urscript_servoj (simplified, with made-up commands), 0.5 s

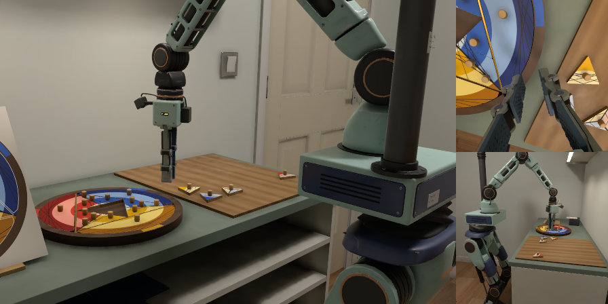R joints -27 38 -13 105 14 39 -30, 498 143 84, 0 1 -100, 59 -81 0, 25. Torso joints 397. Base. Camera -410 918 410, 66 -72 -22, -73 -68 4
servoj([-0.4728, 0.6595, -0.2304, 1.8292, 0.2360, 0.6739, -0.5225])
rq_move(210)
set_torso([0.397])
set_base([0.000, 0.000, 0.0000])

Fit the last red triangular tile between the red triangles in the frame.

servoj([-0.2848, 0.5986, -0.3154, 1.9737, 0.3155, 0.6102, -0.4583])
set_base([0.000, 0.000, 0.0001])
